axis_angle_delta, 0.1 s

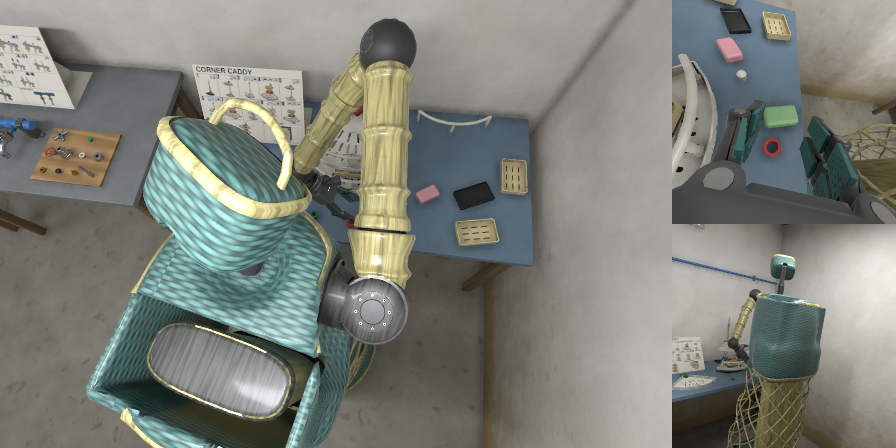R 419 -39 144, -1 -71 -70, -100 1 0, 58. Base. Camera -36 -225 1297, 31 17 -94, 32 -94 -6

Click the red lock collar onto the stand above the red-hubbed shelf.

position: -0.2 2.7 -3.4; rotation: 0.92 -0.28 0.28 0.5
base: 0.0 0.0 0.0
